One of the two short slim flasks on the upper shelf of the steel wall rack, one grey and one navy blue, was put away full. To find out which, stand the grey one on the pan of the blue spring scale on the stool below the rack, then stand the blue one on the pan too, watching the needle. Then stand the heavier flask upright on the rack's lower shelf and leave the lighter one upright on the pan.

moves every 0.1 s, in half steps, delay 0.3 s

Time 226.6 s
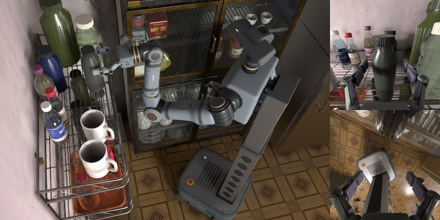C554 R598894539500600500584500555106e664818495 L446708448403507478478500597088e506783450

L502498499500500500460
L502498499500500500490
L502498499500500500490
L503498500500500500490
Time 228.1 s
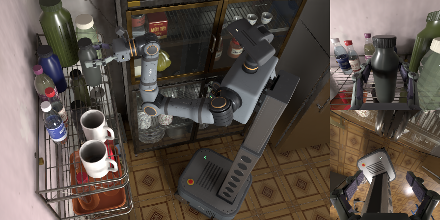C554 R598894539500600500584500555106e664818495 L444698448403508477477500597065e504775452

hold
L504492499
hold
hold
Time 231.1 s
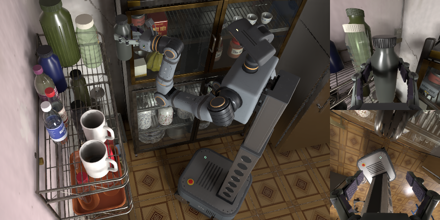C554 R598894539500600500584500555106e664818495 L471711494412507548548500588065e519788471

L502550523
hold
hold
hold
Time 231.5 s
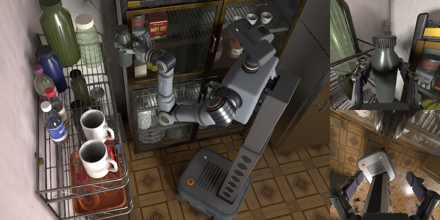C554 R598894539500600500584500555106e664818495 L470730502422507562562500578065e525806460

hold
hold
hold
L502498499
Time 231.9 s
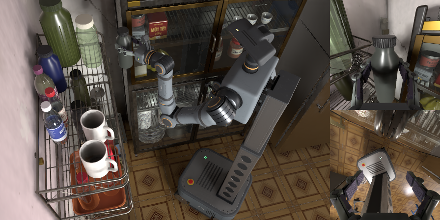C554 R598894539500600500584500555106e664818495 L470733504423508563564500577065e526808458

L500498497
hold
hold
hold
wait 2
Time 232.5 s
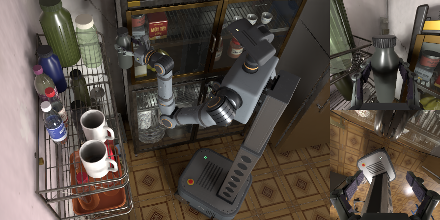C554 R598894539500600500584500555106e664818495 L469733504423508563564500577065e526808458

R502502499 L504500499
R502508499e500512500 L504506499e496510498
R502518499e500522500 L504516499e496518498
R502530499e500534500 L504526499e494530499
R502538499e500542500 L502536499e496538498
R502548499e498550501 L502546499e499548498
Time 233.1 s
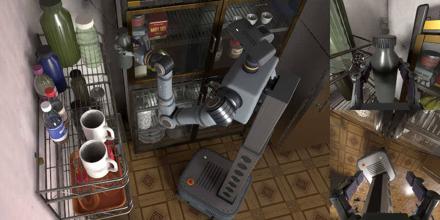C554 R598894539500600500584500555106e664818495 L469733504423508563564500577065e526809457

R503558500e498556501 L502556499e502558496
R503568500e498560504 L504564499e505566494
R503568500e498562504 L504564499e505566494
R502564499e500560503 L504562499e504564495
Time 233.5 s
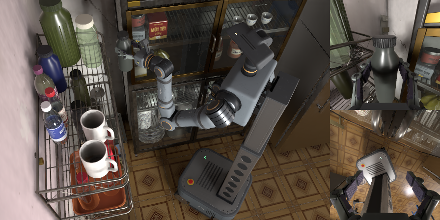C554 R598900539500600500584500555106e664824495 L469739504423508564564500577065e525814457

R502560499e498560501 L504558499e500560497
R502558499e498560501 L504556499500500500500e499558498
R502558499e498560501 L503556498e499558498
R500554500e500560500 L503552500e497556500
